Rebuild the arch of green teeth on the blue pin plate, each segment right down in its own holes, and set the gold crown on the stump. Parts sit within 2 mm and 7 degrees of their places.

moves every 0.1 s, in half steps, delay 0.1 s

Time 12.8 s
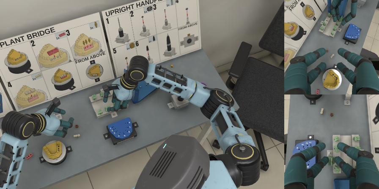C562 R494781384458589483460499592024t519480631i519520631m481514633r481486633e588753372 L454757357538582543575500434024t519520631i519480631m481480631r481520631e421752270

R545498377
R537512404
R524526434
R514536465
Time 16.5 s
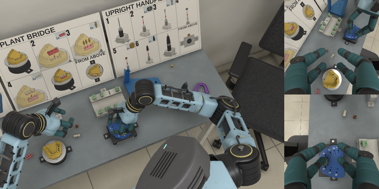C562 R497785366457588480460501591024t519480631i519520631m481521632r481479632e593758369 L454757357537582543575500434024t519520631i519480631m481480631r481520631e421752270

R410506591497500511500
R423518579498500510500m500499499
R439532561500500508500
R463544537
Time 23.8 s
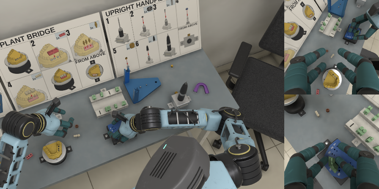C562 R498790363448584516530500595026t519479631i519521631m481516633r481484633e599766363 L454757357538582543575500434024t519520631i519480631m481480631r481520631e421752270

R501486499 L514502509500504500500
R501472499m500503500r500498500e494486511 L540506529499510501500
R503460500m500505499r500495499 L567512550498516504500
R510446505m500504499r500496499 L593516569497520506500
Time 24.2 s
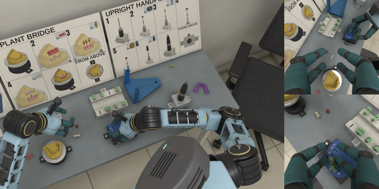C562 R498788363448584516530500595024t519480631i519520631m481518633r481483633e599766363 L456757358538582542574500433024t519520631i519480631m481480631r481520631e421753272

R519434512m500502499r500498499 L608520580495524507500
R529422520t500499500m500500499r500500499 L615520584497526508500
R536416524 L619522586497526508500
R544418530500498500500 L619522586497526508500
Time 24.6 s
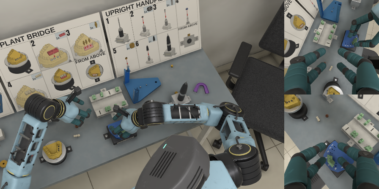C562 R500779365448584516530500595024t519480631i519520631m481521632r481479632e599762366 L470760370541584535566500425024t519520631i519480631m481480631r481520631e427755289

R552428536500496500500m500499500 L619522586497526508500
R563442545501490501500 L619522586497526508500
R573456553500488503500 L619522586497526508500
R577466557500484503500 L617524583497526508500
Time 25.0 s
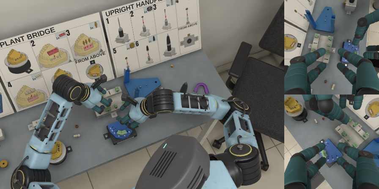C562 R507768370447584515528500596025t519480631i519520631m481520631r481480631e604757368 L488764383542587527554500416024t519520631i519480631m481480631r481520631e438753307

R578470559500484503500 L610532578498524507500
R581472559501482501500 L584558559498518504500
R580470560501482501500 L556588538500512503500
R581472559501482501500 L528610518
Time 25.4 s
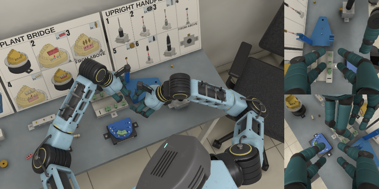C562 R519763379445583511520501598025t519480631i519520631m481520631r481480631e617753366 L504769395542589519543499410024t519520631i519480631m481480631r481520631e452748320

R578470559501482501500 L511618506
R578472559501484501500 L503608500
R577472557501484501500 L500590497
R569474551501486501500 L499566496
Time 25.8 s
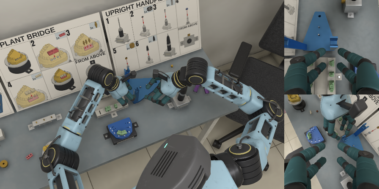C562 R531759388444582506510500599025t519480631i519520631m481520631r481480631e627747363 L508786398541589518540499409024t519520631i519480631m481480631r481520631e457754319

R558478542501488501500 L499546496
R538484527500492500500 L497526497
hold
R508496503
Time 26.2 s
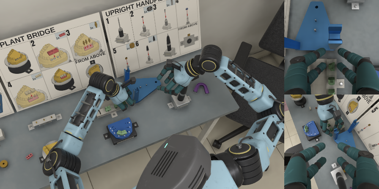C562 R541756396442582502503500600025t519480631i519520631m481520631r481480631e632744360 L508795398541589518540500409024t519520631i519480631m481480631r481520631e457757317

hold
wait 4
R497500497
R496500496 L497498497
hold
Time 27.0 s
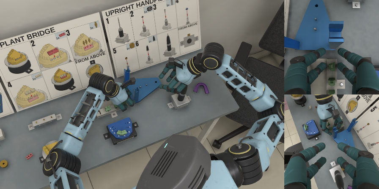C562 R542755397443582501503500600025t519480631i519520631m481520631r481480631e633744360 L508795398541589518541500409024t519520631i519480631m481480631r481520631e457757317

hold
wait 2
L499500496
L499502496
L499502496500502500500
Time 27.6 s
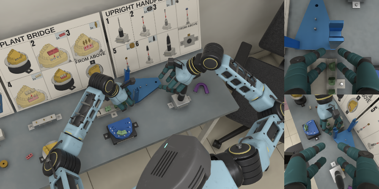C562 R542756396443582501503500600025t519480631i519520631m481520631r481480631e633744360 L507795398541589518541500409024t519520631i519480631m481480631r481520631e457757317

hold
hold
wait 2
Lm500503501r500497501
hold
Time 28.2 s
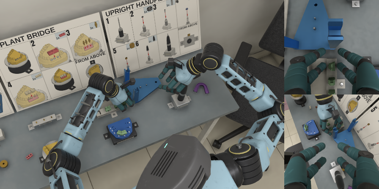C562 R542756396443582501503500600025t519480631i519520631m481520631r481480631e633744360 L507796398542589518540500408024t519520631i519480631m481480631r481520631e457757317

Lm500503501r500497501
Lm500504500r500496500
Lm500504500r500496500
Lm500505500r500495500
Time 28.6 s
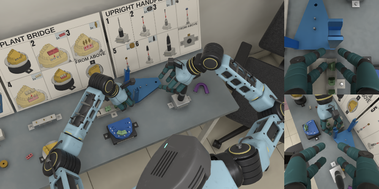C562 R542756396443582501503500600025t519480631i519520631m481520631r481480631e633744360 L507796398542589518540500408024t519520631i519480631m481484632r481516632e457757317

Lm500505500r500495500
Lm500505499r500495499
Lm500506498r500494498
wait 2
L499490496
L499478496
L499454496
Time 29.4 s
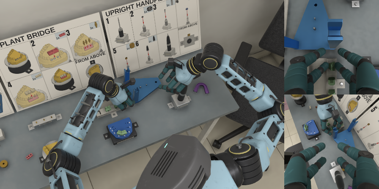C562 R542756396443582501503500600025t519480631i519520631m481520631r481480631e633744360 L507795398542589518540500408024t519520631i519480631m481486633r481514633e457757317

L499434496501498499500
R500498497 L501428483501490499500
L503438468500480500500e472494490
Re501494501 L504456451500468500500
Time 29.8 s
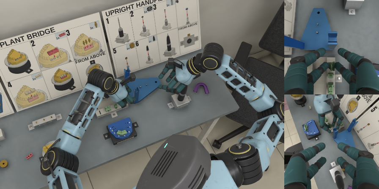C562 R542756396443582501503500600025t519480631i519520631m481520631r481480631e633744360 L508786397541589519542500409024t519520631i519480631m481486633r481514633e456755318

L505472438500458500500
L506484429500452500500
L507488425499450499500
L506492424499450499500
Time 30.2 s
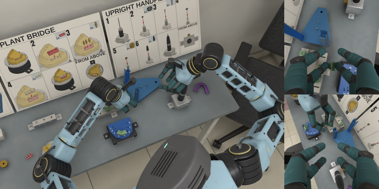C562 R542755396443582501503500600025t519480631i519520631m481520631r481480631e633743360 L508782388536589528560501420024t519520631i519480631m481486633r481514633e450758313

L506492424499450499500
L506492424499448499500
L506494424499450499500
L506500429500454500500
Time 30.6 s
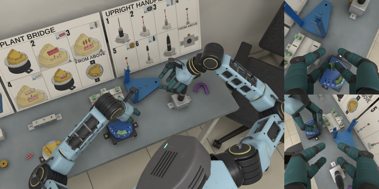C562 R542755396443582501503500600025t519480631i519520631m481520631r481480631e633743360 L509780377528589537579500439024t519520631i519480631m481486633r481514633e447763306

L505508441500460500500
L503518459
L501526475
L500522489499494501500
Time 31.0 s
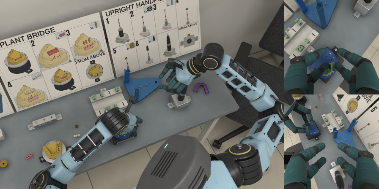C562 R542755396443582501503500600025t519480631i519520631m481520631r481480631e633743360 L510782369520589542590500456024t519520631i519480631m481486633r481514633e447767302

L500514494
hold
hold
hold
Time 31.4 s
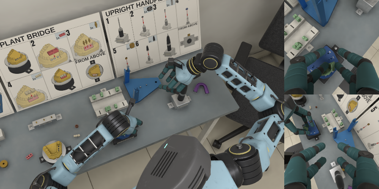C562 R542755396443582501503500600025t519480631i519520631m481520631r481480631e633743360 L510784368519589541590500457024t519520631i519480631m481486633r481514633e447768301

hold
L499502499
L499506499500498500500
L499514499
L497518497
L499518496
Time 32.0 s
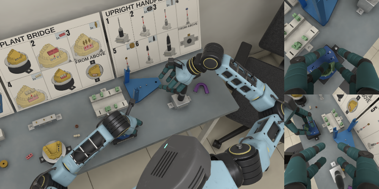C562 R542755396443582501503500600025t519480631i519520631m481520631r481480631e633743360 L510785369519589541591500458024t519520631i519480631m481486633r481514633e447768300

L499514496
L499512496
L497512497
L497512497
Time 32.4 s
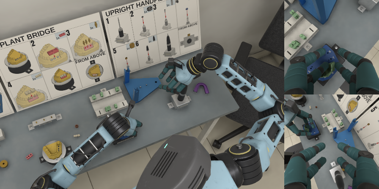C562 R542755396443582501503500600025t519480631i519520631m481520631r481480631e633743360 L510788368519589541591500458024t519520631i519480631m481486633r481514633e447769299

L497514497
L499512496
L500510497
L500506497
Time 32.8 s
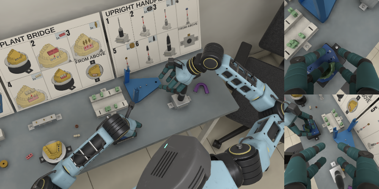C562 R542755396443582501503500600025t519480631i519520631m481520631r481480631e633743360 L509790368519589541591500458024t519520631i519480631m481486633r481514633e447770298

hold
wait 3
Lm500504499r500496499
Lm500501500r500499500
Lt500501500i500499500m500499500r500501500
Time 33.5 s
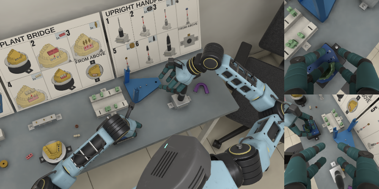C562 R542755396443582501503500600025t519480631i519520631m481520631r481480631e633743360 L510791368519589541591500458024t519520631i519480631m481486633r481514633e447770298

Lt500503500i500497500m500497500r500503500
L499496499t500499500i500499500
L499488499t500499500i500501500
L497472500i500501500r500502500
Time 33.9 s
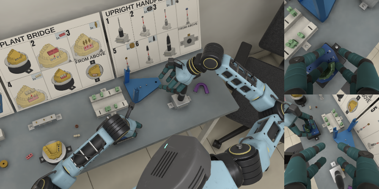C562 R542755396443582501503500600025t519480631i519520631m481520631r481480631e633743360 L509790368519589541591500458027t519521631i519478631m481484633r481516633e447770298

L493460504501504499500i500501500m500494499r500506499
L476462522501514499500m500496499r500505499
L457472545501526499500m500497499r500503499e475468515
L439486564501538499500r500500499
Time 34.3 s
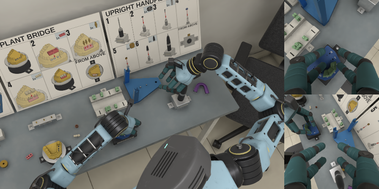C562 R542755396443582501503500600025t519480631i519520631m481520631r481480631e633743360 L508785370520589541589500455025t519520631i519479631m481480632r481521632e446768299

L427494575501544499500m500500499
L422498580501548499500
L419500583501548499500
L419500583503550497500
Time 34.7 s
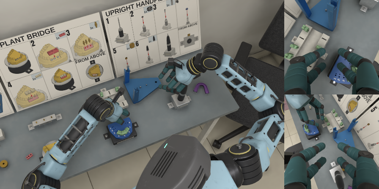C562 R542755396443582501503500600025t519480631i519520631m481520631r481480631e633743360 L498785381529589535577500436025t519520631i519480631m481480631r481520631e442763302

L420502584503550497500
L417502584503550497500
L421504583503548500500
L430514572503542500500
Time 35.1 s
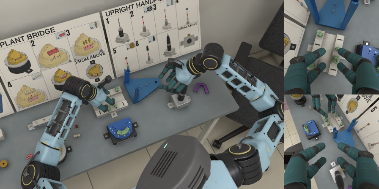C562 R542755396443582501503500600025t519480631i519520631m481520631r481480631e633743360 L485785394539589526557499418025t519520631i519480631m481480631r481520631e442757308

L445526556503534500500
L465540532503522500500
L481550515
L491546502
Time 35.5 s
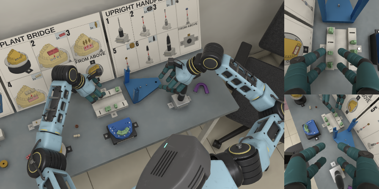C562 R542755396443582501503500600025t519480631i519520631m481520631r481480631e633743360 L477789403544588519541499409025t519520631i519480631m481480631r481520631e447750316

L496538498
L499522499
L500512497
hold
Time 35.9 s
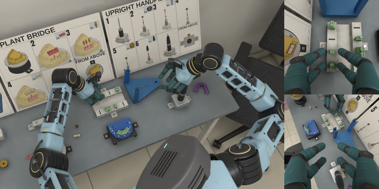C562 R542755396443582501503500600025t519480631i519520631m481520631r481480631e633743360 L477795403543588519541500409025t519520631i519480631m481480631r481520631e449751316

hold
hold
Lm500503501r500497501
hold
Lm500503501r500497501
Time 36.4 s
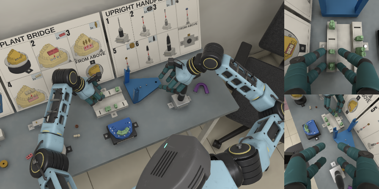C562 R542755396443582501503500600025t519480631i519520631m481520631r481480631e633743360 L477796403543588519541500409025t519520631i519480631m481481631r481519631e449752316

Lm500503501r500497501
Lm500504500r500496500
Lm500504500r500495500
Lm500505499r500495499
Lm500505499r500495499
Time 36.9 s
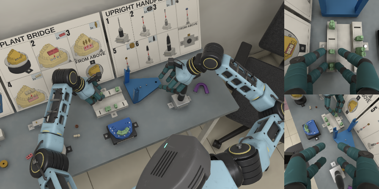C562 R542755396443582501503500600025t519480631i519520631m481520631r481480631e633743360 L477796403543588519541500409025t519520631i519480631m481485632r481514632e449752316

Lm500505499r500494499
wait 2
L499490499m500505499
L499478499
L500452497
